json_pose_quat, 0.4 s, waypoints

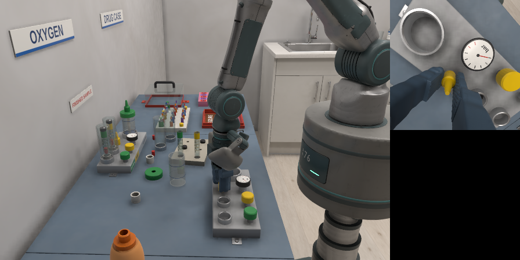R 468 46 49, 0 0 -100, -14 99 0, 20. Base. Camera 722 763 549, -22 -89 -40, -97 24 -2
{"arm": {"position": [0.468, 0.046, 0.049], "rotation": [0.001, -0.068, 0.998, -0.001], "gripper": 0.020}, "base": [0.000, 0.000, 0.000]}

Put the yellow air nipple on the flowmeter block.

{"arm": {"position": [0.467, 0.046, 0.039], "rotation": [0.000, -0.068, 0.998, -0.001], "gripper": 0.000}}
